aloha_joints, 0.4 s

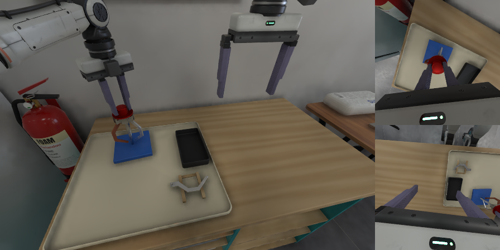R joints 131 29 -115 73 -56 98 -142, 508 -208 286, 0 0 -100, 0 100 0, 128. L joints 105 13 -95 43 101 -100 -112, 610 157 193, 0 0 -100, 61 -79 1, 35. Torso joints 251. Base. Camera 155 -10 471, 77 -9 -63, -12 -99 0
[1.840, 0.227, -1.652, 0.755, 1.769, -1.743, -1.948, 0.28, 2.291, 0.515, -2.012, 1.279, -0.973, 1.710, -2.475, 1.00, 0.251, 0.000, 0.000, 0.000]

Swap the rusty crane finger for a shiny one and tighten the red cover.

[1.852, 0.218, -1.687, 0.737, 1.801, -1.737, -1.079, 0.00, 2.291, 0.514, -2.012, 1.279, -0.973, 1.710, -2.475, 1.00, 0.251, 0.000, 0.000, 0.000]
